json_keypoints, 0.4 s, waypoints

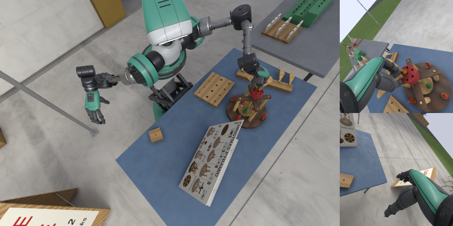R 111 -508 1075, 0 0 -100, 67 -74 0, 96, tips 15 -12 123, 21 106 124, 4 106 125, -13 107 122, -28 104 102. L 579 165 1010, 1 -2 -100, -54 -84 1, 10, tips 14 -33 125, 24 -59 125, 7 -58 126, -10 -43 56, -22 -42 51. Base. Camera 686 -471 1744, -41 24 -88, 70 70 -13
{"right": {"points": [110.6, -507.9, 1194.7, 71.8, -465.2, 1074.6, 149.8, -551.0, 1074.9], "thumb": [15.0, -12.1, 123.1], "index": [21.1, 105.7, 124.2], "middle": [4.0, 106.3, 125.3], "ring": [-12.5, 106.7, 121.6], "little": [-28.1, 104.4, 102.2]}, "left": {"points": [578.4, 167.0, 1129.8, 571.2, 152.2, 1010.0, 587.4, 177.7, 1009.7], "thumb": [14.5, -33.3, 124.9], "index": [23.6, -58.7, 125.4], "middle": [7.1, -58.2, 126.2], "ring": [-10.5, -43.3, 55.5], "little": [-21.9, -41.8, 50.6]}, "base": [0.0, 0.0, 0.000]}

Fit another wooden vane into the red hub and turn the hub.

{"right": {"points": [110.7, -507.8, 1194.8, 71.8, -465.1, 1074.6, 149.9, -550.9, 1074.9], "thumb": [14.9, -12.0, 123.1], "index": [21.1, 105.6, 124.3], "ring": [-12.6, 106.7, 121.6]}, "left": {"points": [578.4, 166.9, 1129.6, 569.0, 148.7, 1009.8, 589.6, 181.1, 1009.4], "thumb": [14.5, -29.7, 124.9], "index": [23.6, -64.7, 125.4], "middle": [6.0, -62.7, 125.1], "ring": [-10.4, -40.9, 60.0], "little": [-22.0, -40.6, 54.8]}, "base": [0.0, 0.1, 0.000]}
